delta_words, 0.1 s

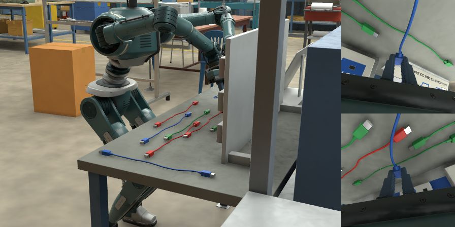R 237 476 1797, 30 89 -35, 77 -1 64, 15. L 365 476 1977, 46 88 -5, 9 0 100, 15. Base. Camera 555, 0 29 96, 100 0 0

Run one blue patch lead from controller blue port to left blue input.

R right 6 up 6 near 15 ccw 9 close 14 L left 4 up 6 near 42 cw 10 close 15 B500500500
